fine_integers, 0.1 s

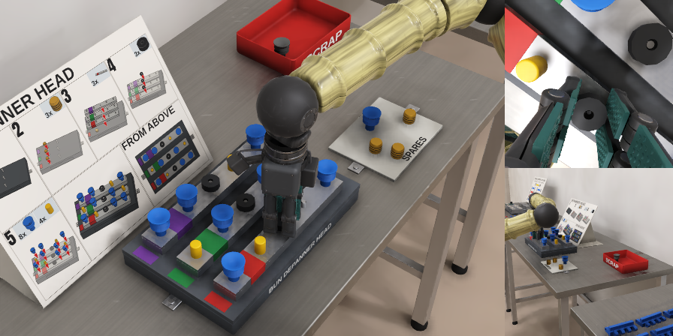R 614 -153 936, 0 0 -100, 14 -99 0, 27. Base. Camera 343 642 1871, 27 -66 -70, -93 -38 0
61423,-15342,93640,31322,2211,55,2659,0,0,0

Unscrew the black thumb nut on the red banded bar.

61409,-15370,93593,30604,6998,-11,1668,2,2,-3
